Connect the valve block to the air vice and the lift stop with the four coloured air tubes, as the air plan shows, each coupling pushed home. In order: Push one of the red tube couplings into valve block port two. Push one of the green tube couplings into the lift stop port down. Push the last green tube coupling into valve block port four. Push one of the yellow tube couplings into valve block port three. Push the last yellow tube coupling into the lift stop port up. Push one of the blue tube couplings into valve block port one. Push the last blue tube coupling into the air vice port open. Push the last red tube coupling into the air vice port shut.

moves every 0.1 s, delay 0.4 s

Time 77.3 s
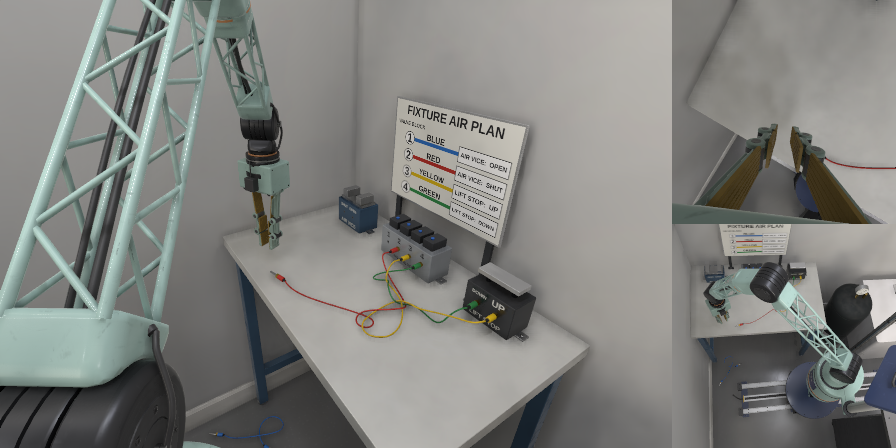C529 R451643491498600496584500445027e451469418

hold
hold
hold
hold
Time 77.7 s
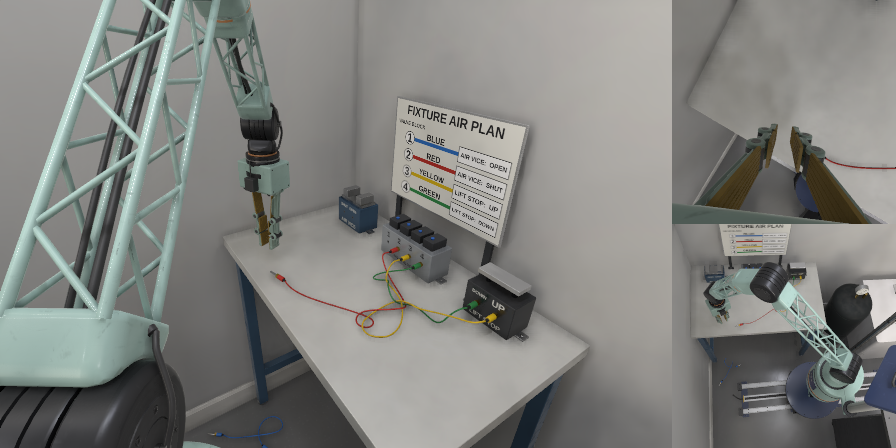C529 R451643491498600496584500445027e451469418

hold
hold
hold
hold
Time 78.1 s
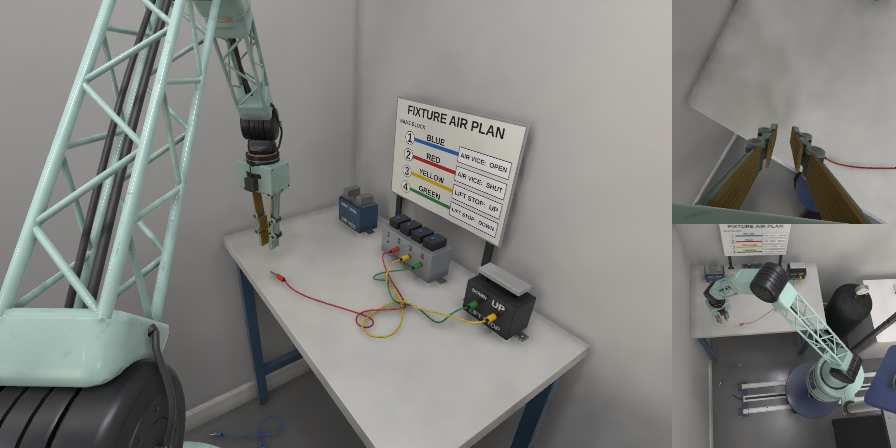C529 R451643491498600496584500445027e451469418

hold
hold
hold
hold
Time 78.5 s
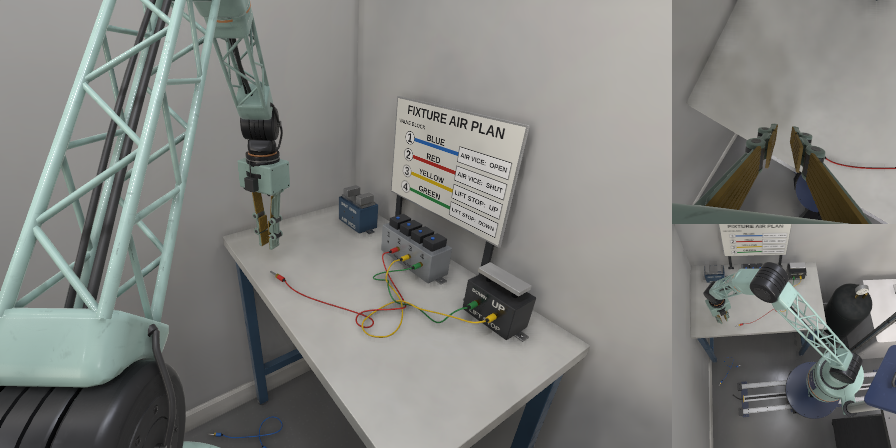C529 R451643491498600496584500445027e451469418

hold
hold
hold
hold
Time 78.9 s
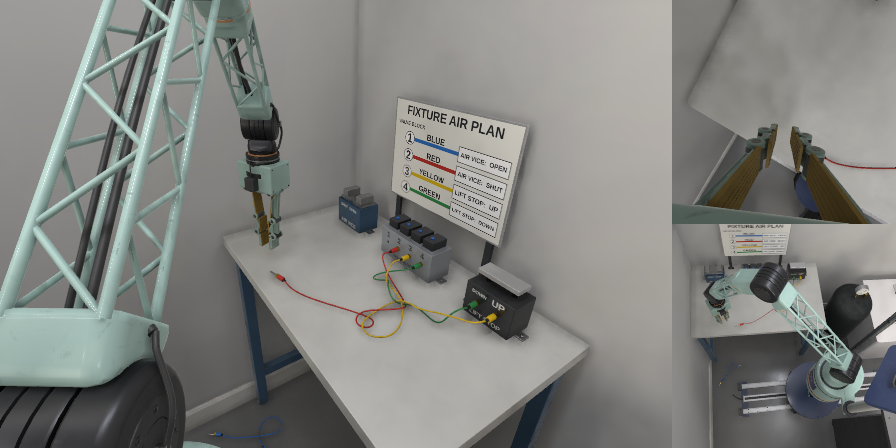C529 R451643491498600496584500445027e451469418

R494500496501501500533
R487499490501503500500
R476497482501505500500
R468497475500507500500
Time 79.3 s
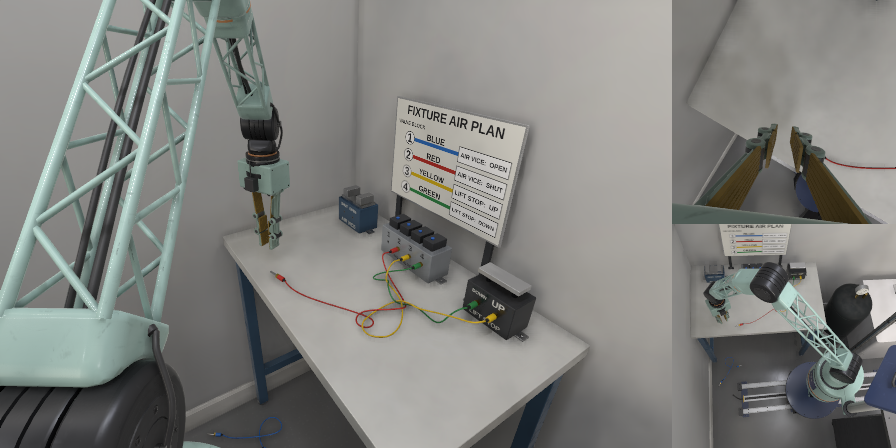C529 R451643491498600496584500445027e451469418

R462497470500508500500
R460496469500509500500
R459496469500509500500
R459496469500508500500
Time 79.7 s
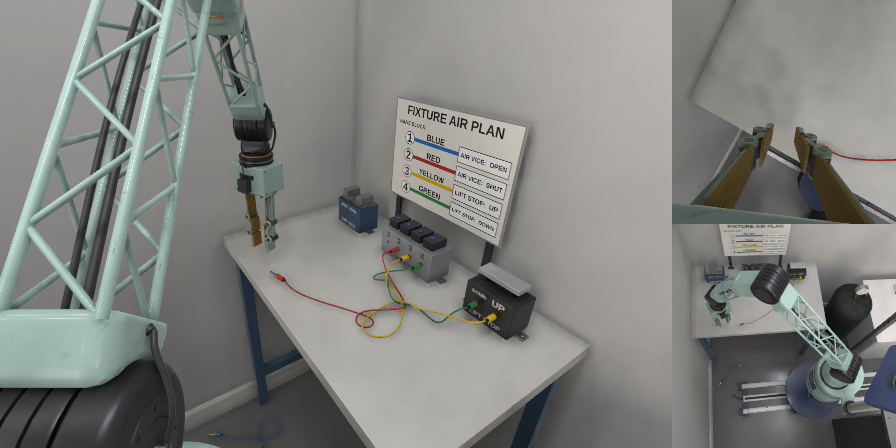C529 R444642486498600498580501440057e445464414

R459496468499508500500
R460496468499509500500
R460496469499509500500
R460497469499508501500
